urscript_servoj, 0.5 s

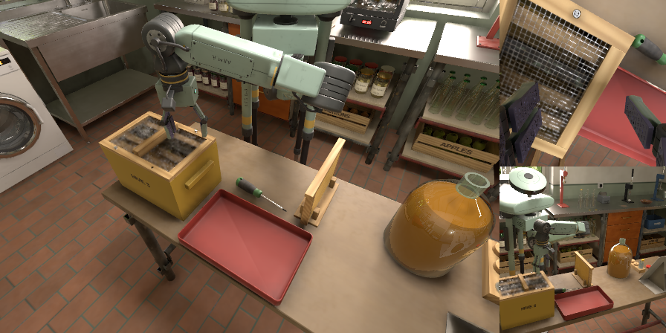R joints -23 112 65 110 59 104 -97, 537 -244 264, -1 1 -100, -3 100 1, 80. Torso joints 601. Base. Camera 1078 -5 686, -70 -9 -71, -12 99 -1
servoj([-0.4101, 1.9565, 1.1418, 1.9195, 1.0357, 1.8122, -1.6944])
rq_move(86)
set_torso([0.601])
set_base([0.000, 0.000, 0.0000])

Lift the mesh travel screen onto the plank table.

servoj([-0.0510, 1.9929, 1.2249, 1.5558, 1.1324, 1.8891, -1.3071])
set_base([0.000, 0.000, -0.0001])
